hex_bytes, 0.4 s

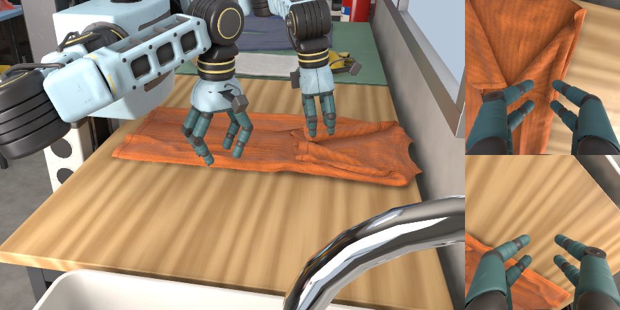R -27 365 705, 0 100 0, -88 0 -47, 36, tips 19 -26 131, 19 26 131, -19 26 131, -19 -26 131. L 181 399 878, 16 99 -2, -2 -2 -100, 27, tips 18 22 131, 19 -21 130, -19 -21 130, -19 20 130. Base. Camera 1335, 0 47 88, 100 1 0

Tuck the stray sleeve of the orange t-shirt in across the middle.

800800800800800800ADF80080080080080080080080080080080080079F8D591979F8BAA3EC3E8008008048007C780E8007C780E80083980E800800800
